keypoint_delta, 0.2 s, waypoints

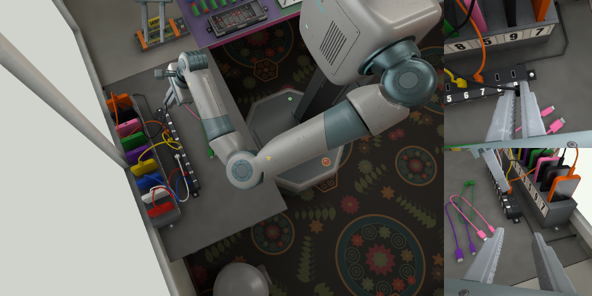R -236 1039 716, -1 57 -82, -100 0 2, 43. L -189 1106 499, -41 91 -7, -34 -8 94, 8. Base. Camera 1226, 0 96 29, 100 0 0

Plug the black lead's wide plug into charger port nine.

R501500500498501499498500500 L463523497506501468504497484 B500501500
